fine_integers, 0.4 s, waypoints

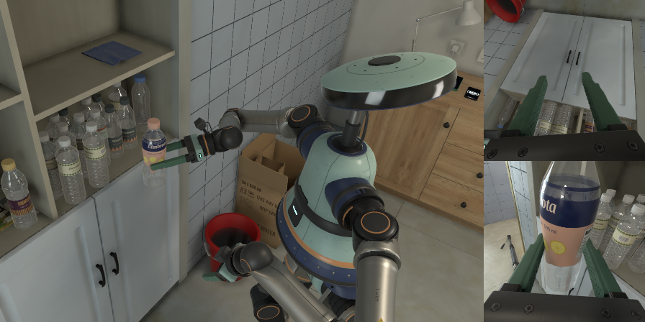R 519 -174 225, 97 6 -23, 6 -100 0, 53. L 393 130 110, 25 -57 -78, 65 70 -30, 52. Camera 552 810 988, -22 -76 -61, -97 22 9
51886,-17379,22452,-24362,-670,-19236,5257,39316,13016,11003,8401,24658,-6670,5216

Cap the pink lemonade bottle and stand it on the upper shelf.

55962,-24080,34732,-25396,1991,-19934,4359,39310,13041,10996,8394,24678,-6653,5216
